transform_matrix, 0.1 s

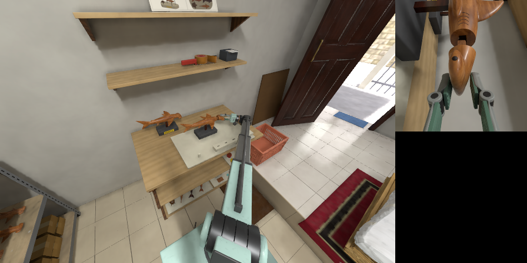R 817 -563 144, 62 78 1, 1 -2 100, 26. Base. Camera 28 130 877, 65 -36 -67, -48 -88 0
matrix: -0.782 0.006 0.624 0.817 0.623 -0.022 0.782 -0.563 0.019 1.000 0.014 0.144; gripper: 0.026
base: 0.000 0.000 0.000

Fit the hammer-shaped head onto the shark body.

matrix: -0.782 0.010 0.623 0.817 0.623 -0.015 0.782 -0.561 0.017 1.000 0.005 0.147; gripper: 0.000
